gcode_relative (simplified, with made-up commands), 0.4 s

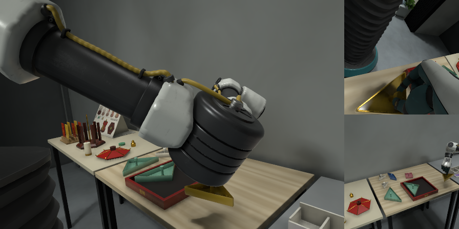R 357 -421 120, 0 0 -100, -8 100 0, 3, tips 15 32 124, 16 58 125, 7 44 65, -10 41 57, -22 41 52. Base. Camera -221 -481 408, 95 25 -17, 24 -97 -9

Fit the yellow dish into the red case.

G91 G1 X0.0 Y0.0 Z0.5 A0.0 B0.0 C0.0 S0.0
M100 (middle) 0.1 1.1 -0.3
M100 (ring) -0.9 0.7 -0.8
M100 (base) -0.1 0.0 0.1
